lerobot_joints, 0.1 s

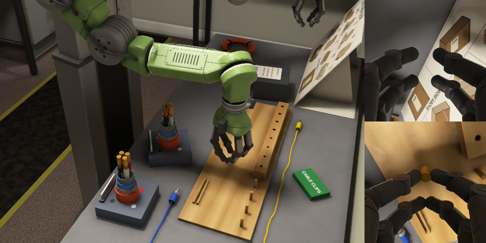R joints -15 -25 57 59 36 -112 58, 427 -103 877, 0 0 -100, 99 -11 0, 8, tips 19 -11 147, 18 13 147, -18 7 146, -18 -6 146. L joints 54 38 -28 103 117 151 -82, 354 574 978, 0 0 -100, 82 58 0, 15, tips 18 16 147, 18 -15 147, -18 -15 147, -18 15 147. Torso joints 845. Base. Camera 794 -866 1626, -45 66 -61, 83 56 0
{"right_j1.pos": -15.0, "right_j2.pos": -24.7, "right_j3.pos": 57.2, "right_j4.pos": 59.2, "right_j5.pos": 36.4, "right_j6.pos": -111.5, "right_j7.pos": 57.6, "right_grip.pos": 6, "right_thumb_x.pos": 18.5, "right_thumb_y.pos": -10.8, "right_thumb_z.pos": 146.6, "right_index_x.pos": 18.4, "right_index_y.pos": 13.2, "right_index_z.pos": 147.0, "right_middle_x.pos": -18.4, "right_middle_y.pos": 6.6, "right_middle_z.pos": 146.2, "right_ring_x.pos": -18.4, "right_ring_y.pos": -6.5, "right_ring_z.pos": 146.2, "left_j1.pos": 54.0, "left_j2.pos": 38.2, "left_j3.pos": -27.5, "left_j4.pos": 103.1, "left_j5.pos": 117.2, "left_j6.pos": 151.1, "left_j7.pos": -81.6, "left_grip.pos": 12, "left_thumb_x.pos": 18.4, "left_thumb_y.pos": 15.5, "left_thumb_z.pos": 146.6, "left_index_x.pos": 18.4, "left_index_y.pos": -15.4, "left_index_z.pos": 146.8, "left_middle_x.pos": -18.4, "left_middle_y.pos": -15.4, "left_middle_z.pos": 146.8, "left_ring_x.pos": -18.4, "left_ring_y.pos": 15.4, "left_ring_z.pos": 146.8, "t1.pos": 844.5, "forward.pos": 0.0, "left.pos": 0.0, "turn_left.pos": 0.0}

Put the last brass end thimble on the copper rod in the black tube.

{"right_j1.pos": -15.0, "right_j2.pos": -26.8, "right_j3.pos": 58.4, "right_j4.pos": 61.8, "right_j5.pos": 37.6, "right_j6.pos": -114.0, "right_j7.pos": 48.9, "right_grip.pos": 0, "right_thumb_x.pos": 18.5, "right_thumb_y.pos": -7.0, "right_thumb_z.pos": 145.0, "right_index_x.pos": 18.4, "right_index_y.pos": 7.9, "right_index_z.pos": 145.0, "right_middle_x.pos": -18.4, "right_middle_y.pos": 3.2, "right_middle_z.pos": 145.0, "right_ring_x.pos": -18.4, "right_ring_y.pos": -3.0, "right_ring_z.pos": 144.9, "left_j1.pos": 54.0, "left_j2.pos": 38.2, "left_j3.pos": -27.5, "left_j4.pos": 103.1, "left_j5.pos": 117.2, "left_j6.pos": 151.1, "left_j7.pos": -81.6, "left_grip.pos": 12, "left_thumb_x.pos": 18.4, "left_thumb_y.pos": 16.2, "left_thumb_z.pos": 145.9, "left_index_x.pos": 18.4, "left_index_y.pos": -15.7, "left_index_z.pos": 146.9, "left_middle_x.pos": -18.4, "left_middle_y.pos": -15.7, "left_middle_z.pos": 146.9, "left_ring_x.pos": -18.4, "left_ring_y.pos": 15.7, "left_ring_z.pos": 146.9, "t1.pos": 844.5, "forward.pos": -0.1, "left.pos": -0.1, "turn_left.pos": 0.0}
